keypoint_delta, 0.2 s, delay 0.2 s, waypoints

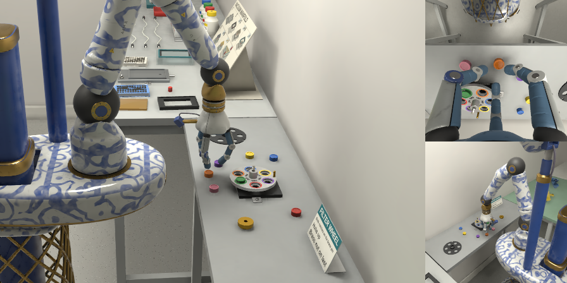R 27 763 1443, 0 100 -1, 39 0 92, 35, tips 0 -25 147, 22 13 147, -22 12 146. Base. Camera 817, 2 44 90, 100 -4 0

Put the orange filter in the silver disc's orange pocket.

R494508505500500506497500497t500500500i500501500m500500500 B500499500
